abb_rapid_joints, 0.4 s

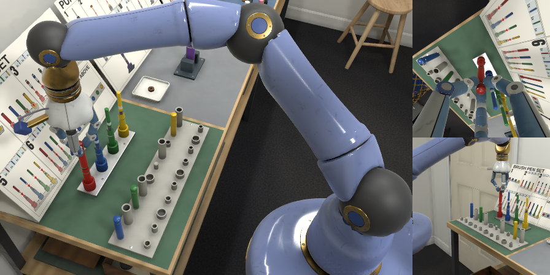R joints -148 -57 -116 70 -50 80 86, 625 -4 164, 0 0 -100, 52 -86 0, 10, tips 0 -13 147, 11 6 146, -12 7 146. Torso joints 534. Base. Camera 257 420 801, 15 -64 -75, -95 -31 7
MoveAbsJ [-148.0,-57.0,-116.0,70.3,-49.8,80.5,85.9], vmax, fine, tool0;
g_MoveTo 10.4;
Set_thumb [0.0,-13.0,146.5];
Set_index [10.9,6.1,146.2];
Set_middle [-12.1,7.2,145.9];
Set_torso [533.7];
Set_base [0.0,0.0,0.0];

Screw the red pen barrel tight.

MoveAbsJ [-149.8,-54.3,-121.5,70.2,-45.1,78.4,132.0], vmax, fine, tool0;
g_MoveTo 0.0;
Set_thumb [0.0,-12.6,146.1];
Set_index [9.9,5.6,145.7];
Set_middle [-11.4,6.5,145.5];
Set_torso [532.7];
